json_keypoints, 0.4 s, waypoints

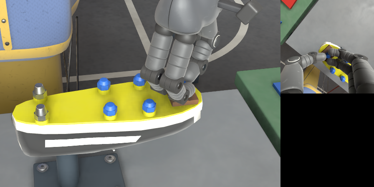R 547 336 177, 0 0 -100, 71 -70 0, 2, tips 0 -14 158, 15 12 161, -15 9 160. Camera 1050 174 568, -77 16 -61, 17 99 4
{"arm": {"points": [546.9, 336.0, 296.8, 538.9, 343.5, 176.8, 554.9, 327.7, 176.9], "thumb": [0.0, -14.4, 158.0], "index": [15.2, 11.7, 160.7], "middle": [-15.2, 9.3, 159.6]}}

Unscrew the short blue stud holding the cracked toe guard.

{"arm": {"points": [546.0, 334.5, 295.7, 536.2, 335.9, 175.7, 555.9, 332.7, 175.8], "thumb": [0.0, -10.7, 156.0], "index": [15.2, 6.9, 158.1], "middle": [-15.2, 6.6, 158.1]}}
